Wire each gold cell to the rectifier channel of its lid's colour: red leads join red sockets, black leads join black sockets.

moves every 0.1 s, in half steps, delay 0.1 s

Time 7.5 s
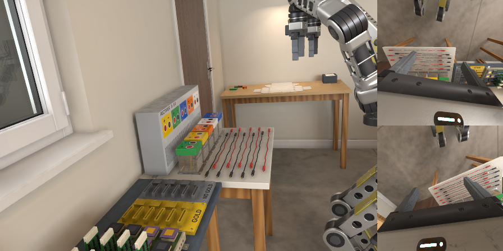C517 R641536611500600500451500413110e702507640 L599530540500600500452500413110e611503475

hold
R500494500 L500494500
R500482500e500482500 L500482500e500482500
R500464500e500464500 L500464500e500464500
R500452500e500454500 L500452500e500454500
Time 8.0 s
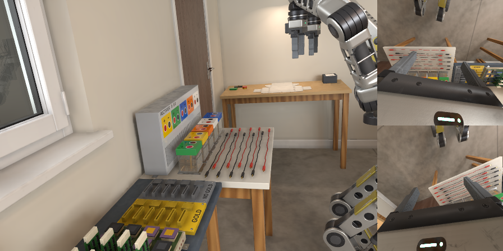C517 R641533611500600500451500413110e702506639 L599527541500600500451500413110e611501475

R500448500e498454499 L500448500e501454503
R500450500e498456499 L500450500e501456503
R500458500e500458500 L500458500e500458500
R500466500e502460501 L500466500e499460497
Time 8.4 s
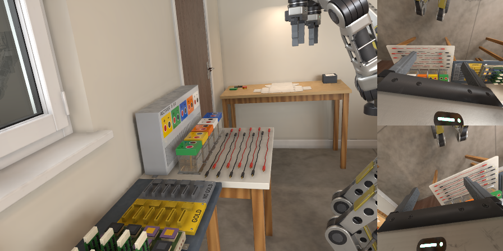C517 R641523611500600500451500413110e701496639 L599517540500600500452500413110e611492475

R500478500e502466504 L500478500e499466495
hold
hold
hold
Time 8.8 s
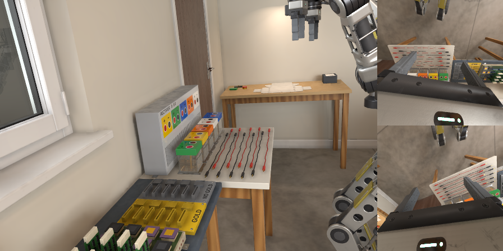C517 R641519611500600500451500413110e702489640 L599513540500600500451500413110e611485475

hold
hold
B502500497
B510500485
B521499468
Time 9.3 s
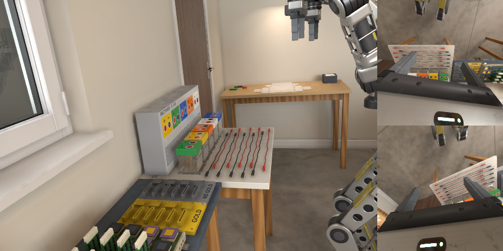C517 R641519611500600500451500413110e702489640 L599513541500600500451500413110e611485475

B532499451
R499502506 B540498440
R501500503 L498500503 B543498434
B543497435
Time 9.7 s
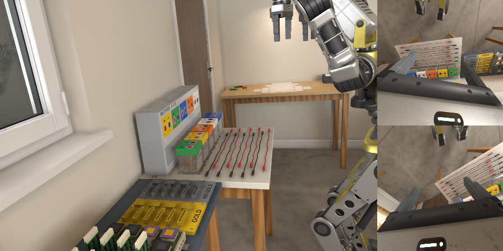C517 R641519627500600500436500423110e706490645 L587513565500600500437500423110e587485499

B539498441
B531498452
B520499467
B510500486
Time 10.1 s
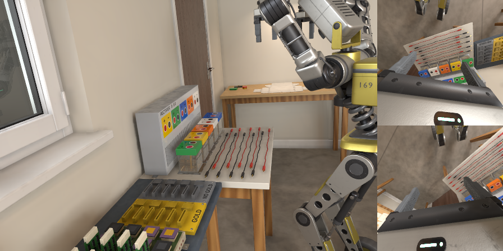C517 R642519641500600500426500433110e710490648 L580513588500600500426500433110e571485521

R500498496 L503498495 B509500503
B521500517
B537501526
R493504508 B550502533
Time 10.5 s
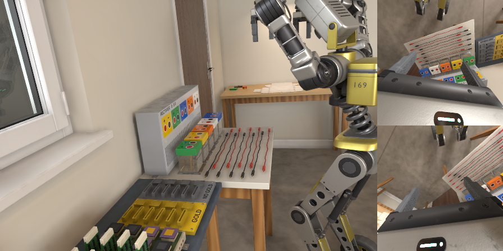C517 R637518644499600500427500431110e706489652 L577512589500600500428500431110e568485523

L494502503 B555502536
B553501535
B544501530
B529501520
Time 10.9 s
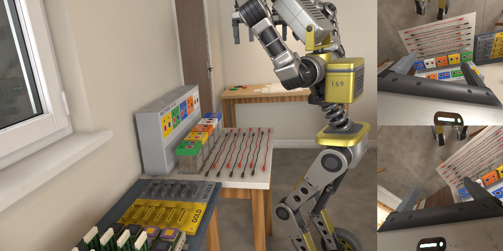C517 R611519658500600500435500424110e680489671 L557513597500600500435500424110e557485529

B512500510
B501500510
B498500522
B499500540
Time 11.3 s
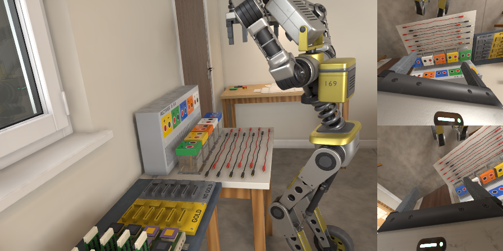C517 R605519659500600500438500421110e670489678 L553513596500600500438500421110e553485530

B500500555
R498500499 L499502497 B500500564
B500500569
B500500569
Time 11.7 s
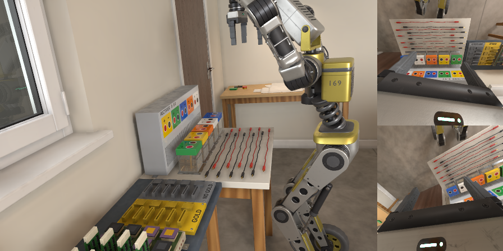C517 R592519653500600500452500412110e655489682 L551513582500600500452500412110e562485518

B501500565
B501500555
B500500542
B500500526
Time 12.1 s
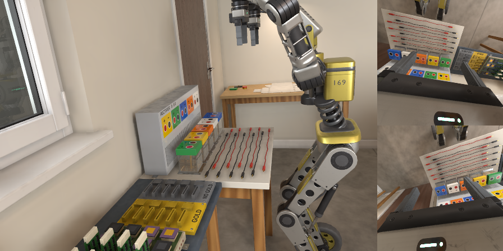C517 R579519643500600500469500405110e635489683 L552513566500600500469500405110e575485505

L501498503
R501500503
hold
hold
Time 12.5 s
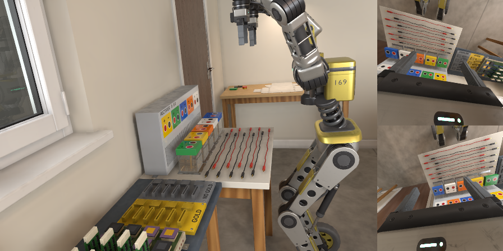C517 R578519642500600500471500404110e631489683 L553513564500600500472500404110e578485502

hold
hold
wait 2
L501502503501500498500
L499506509505500496500
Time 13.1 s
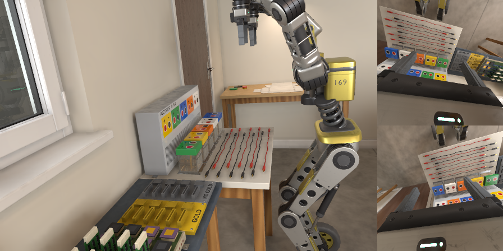C517 R578519642500600500471500404110e631489683 L553513564500600500472500404110e578485502

L502512517510498494500
L502516524515498490500
L504518533518496485500
L504522540523494481500
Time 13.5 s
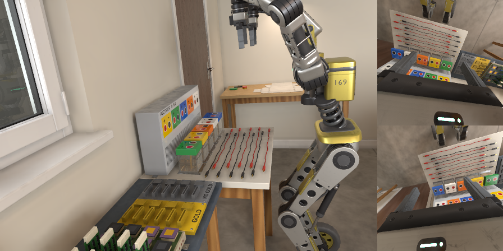C517 R578519642500600500471500404110e631489683 L553515568506599508473510404110e576487502

L507524548528492477500
L510520554531488472500
L512516558534486466500
L512512563537482461500e458540485
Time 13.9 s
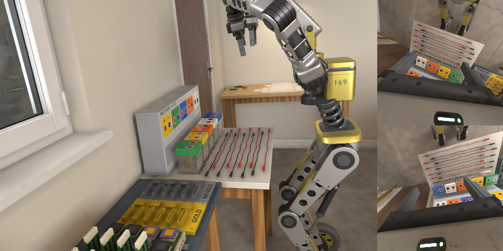C517 R578519642500600500471500404110e631489683 L555520579523593529484533407110e570491500

L511506564538476455500e456546484
L506496564538472448500e459550483
L500486563537466441500e463552480
L489478558539462434500e465558477
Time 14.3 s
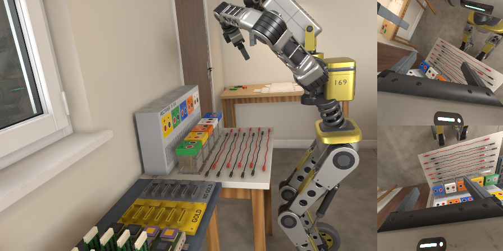C517 R578519642500600500471500404110e631489683 L557520593543569558516557420110e562500497

L474474552535458428500e467562474
L456472544532454422500e471566474
L438474535529450415500e477568472
L419484524525448410500e482572471
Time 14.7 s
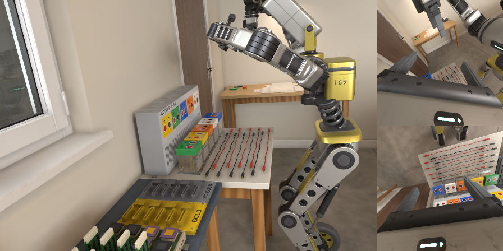C517 R578519642500600500471500404110e631489683 L548514604544520588576545452110e554516491

L399498510521446405500e488572470
L382520496517444401500e496572467
L371546480512442396500e503570467
L367576466509442394500
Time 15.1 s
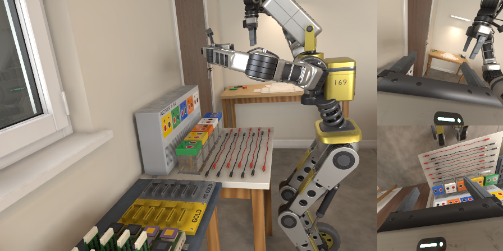C517 R578519642500600500471500404110e631489683 L528517604512490599599490487110e552527486

L373608451506440392500
L389632440501442392500
L410640436498444397500
L436624444495448406500
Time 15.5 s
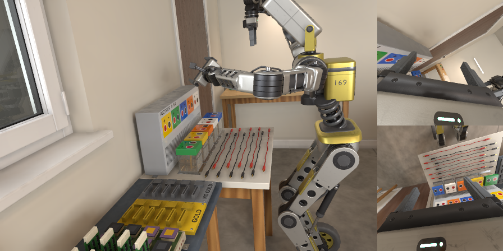C517 R578519642500600500471500404110e631490683 L502540594463498593559422522110e555541479

L459596455493452417500
L479574465491456425500e497498501
L498564468488460430500e492490509
L514562469485462435500
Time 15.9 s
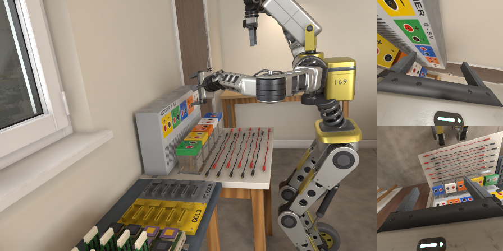C517 R578519642500600500471500404110e631489683 L495562584442537573487408537110e556542478

L527560465483464439500
L541556462479466441500
L550552455477468445500
L557546455475470448500
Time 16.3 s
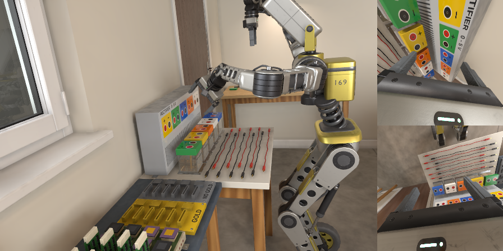C517 R578519642500600500471500404110e631489683 L502573577448567554446426540110e555540479

L564540454475474453500
L567532453473476456500
L566522451472478460500
L563514451472482465500
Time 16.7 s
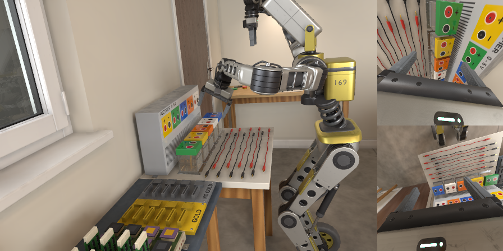C517 R578519642500600500471500404110e631489683 L515580567467589530418457537110e554537481

L560508454472484469500
L556504456473486475500
L549500459475490479500
L543496463479492481500
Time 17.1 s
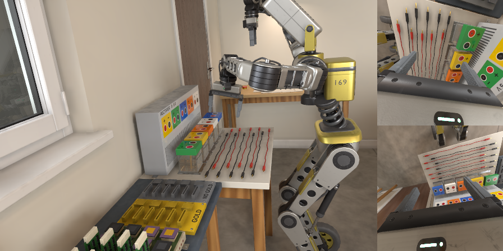C517 R578519642500600500471500404110e631489683 L528582557484598509407482533110e553535482

L535494467481492484500
L529494475484494488500e500486504
L523494481487496490500
L515496486491496492500
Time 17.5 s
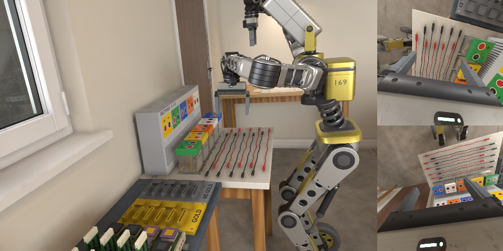C517 R578519642500600500471500404110e631489683 L535581550495600495404497529110e553533483

L510498492
L502500497498500499500
L501500498
L500500500
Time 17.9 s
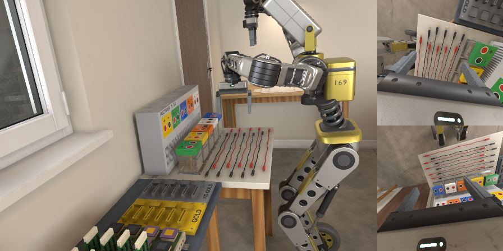C517 R578519642500600500471500404110e631490683 L537580549497600492404500528110e553532483

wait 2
R499500497
R500502493496500500500
R497506485490502501500
R495508476484504500500
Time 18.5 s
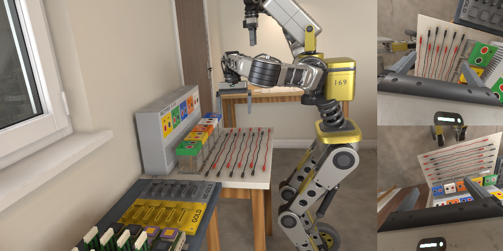C517 R577519640500600497471497404110e631490684 L537580549497600492404500528110e553532483

R494508466479506499500
R493508456473508498500e497504505
R494506448469510498500e499504506
R494502439463512497500e497508510
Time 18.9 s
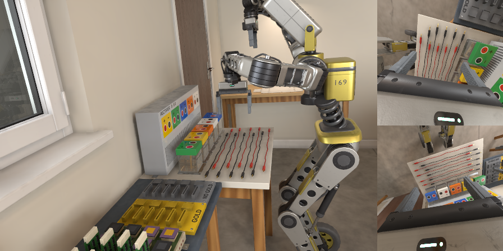C517 R576521633500598481466483407110e630491685 L537580549497600492404500528110e553532483

R493498433457516494500e493512512
R491492428452520490500e493514512
R492482423448524486500e492514514
R490472422444526481500e493516517
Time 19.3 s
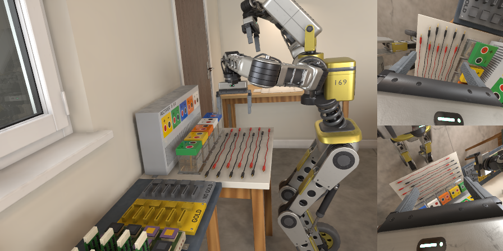C517 R574520618501587451454457422110e629493687 L537580549498600492404500528110e553532483

R484462425441530477500e493518517
R478452431437536472500e494520518
R471440439435540464500e493522519
R461432452432544458500e493524519
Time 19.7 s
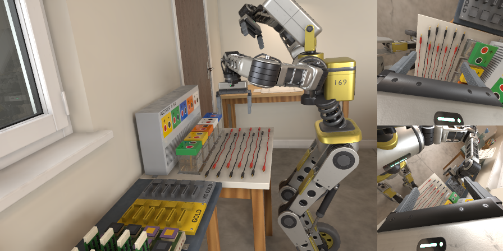C517 R570509601497553415426442466110e627497691 L537580549497600492404500528110e553532483

R450430466432546451500e493524519
R438434487431548443500e495524520
R425440505430550438500e495526520
R414454524431552432500e495528520
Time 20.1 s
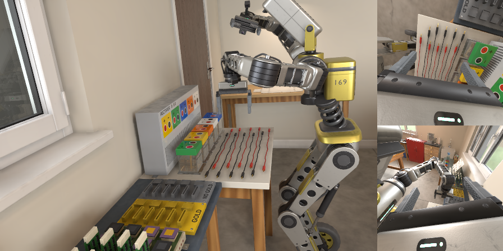C517 R559497597481516403406468513110e626501694 L537580549497600492404500528110e553532483

R406474542432552425500e496528519
R400498560433552421500
R399526573438554417500
R406554581441554414500
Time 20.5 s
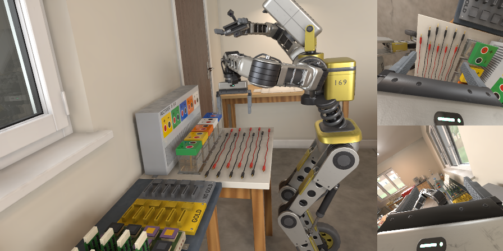C517 R539493607446490417420536548110e624507698 L537580549497600492404500528110e553532483

R419580587443554415500
R434606589447554416500e497530517
R453624588455554415500e498528515
R476634584463554418500e499526513
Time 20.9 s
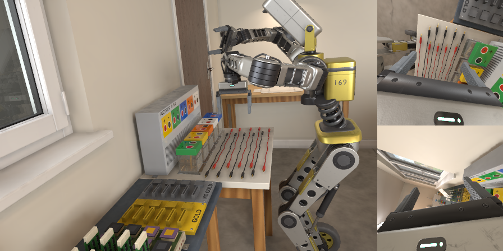C517 R523512625416507446480589542110e624512701 L537580549497600492404500528110e553532483

R498638578469552422500e500524512
R517636573476550426500e498522511
R535632567484546428500e499518509
R551622560488542433500e498520508
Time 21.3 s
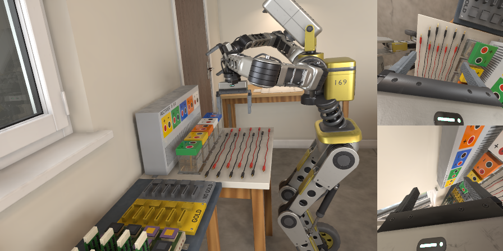C517 R524541641416547473544588516110e624518704 L537580549497600492404500528110e553532483

R563610555494538436500e499518506
R570598550498534441500e497520505
R574584544501532443500e497516505
R577570538504528446500e497516505
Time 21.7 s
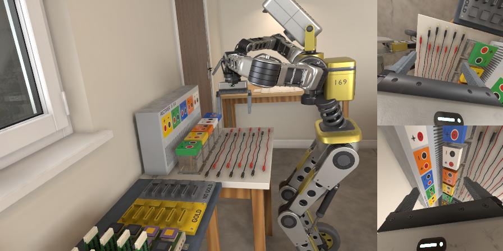C517 R538564653441580490580559495110e624522706 L537580549498600492404500528110e553532483

R577556534505524452500e498514503
R577546531507520456500e500514504
R572536528508516458500e498510503
R565528524508514463500e498510503
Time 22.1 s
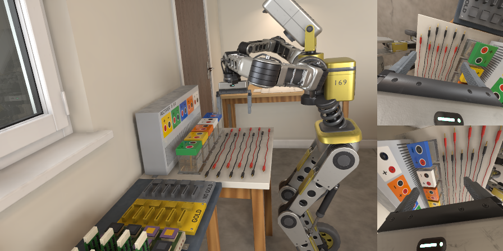C517 R554575660471596501594529481110e624526707 L537580549497600492404500528110e553532483

R560522521505512468500e501510503
R553516517505510473500e501510503
R543510514504508477500e499506502
R534506509504506481500e497506501
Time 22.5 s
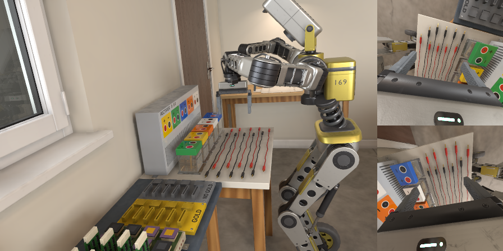C517 R567580664495600506596506473110e625528707 L537580549497600492404500528110e553532483

R525504508504504486500
R516502505503502490500
R508500502
hold
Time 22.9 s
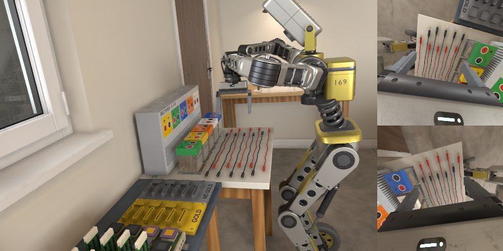C517 R571580665503600508596500472110e624529708 L537580549498600492404500528110e553532483

hold
hold
R486524504503500499460 L489524510495500501460
R473550507508500498460 L477548519492500502460
R463568511512500495460 L468568527487500502460
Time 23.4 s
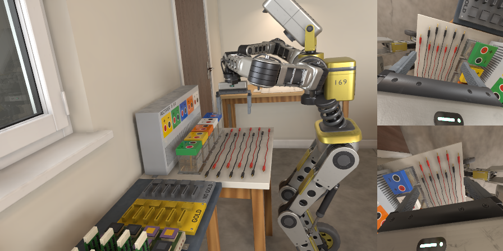C517 R570582665503600509596500472101e623529707 L536582549497600491404500528101e552532484

R459574511516500496460 L466576531484500504460
R457578510519500495460 L465580533480500507460
R459580511522498494500e429512470 L463578532480500507482
R459580511522498494500 L463578532480500507500e463518578
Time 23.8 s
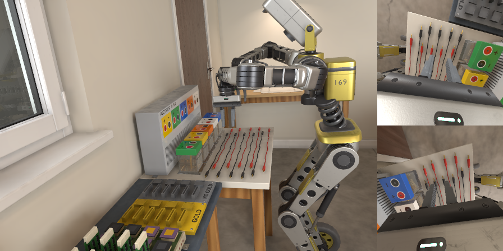C517 R561599668507597522596499471021e607533702 L528599557494597477404501528022e541537500

R458578512521500496500 L465578533480500507500
R456578511518500497500 L465578533482500508500
R459578511516500496500 L465578533484500507500
R463570508513500498500 L469570528488500505500
